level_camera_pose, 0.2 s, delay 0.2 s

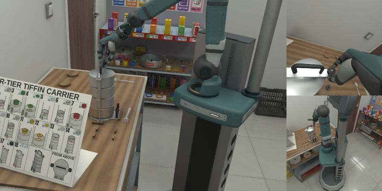R -143 471 1272, -13 97 -19, -83 0 55, 10, tips 12 28 124, 15 64 125, 6 44 68. Base. Camera 1620, 3 45 90, 100 -6 0
R464618568487597481417500555010t500500500i500500500m500500500 B500500500

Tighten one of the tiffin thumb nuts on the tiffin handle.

R465618568447578466446500584012t500497500i500503500m500500501
